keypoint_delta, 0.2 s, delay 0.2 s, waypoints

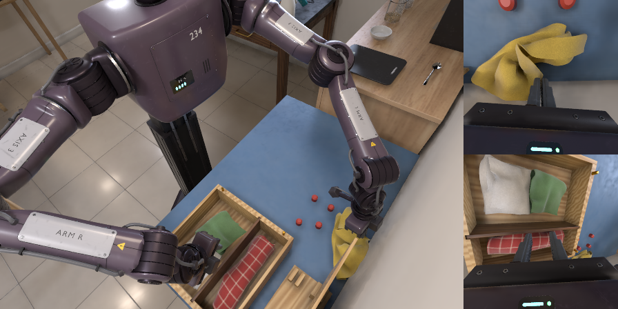R -124 740 224, 21 91 36, 46 -42 78, 31. L 301 850 305, 16 98 -14, 73 -2 68, 2. Base. Camera 901, -8 80 59, 99 10 0

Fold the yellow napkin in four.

R498501499503499502502498501 L507440515489502493483498487 B500500500
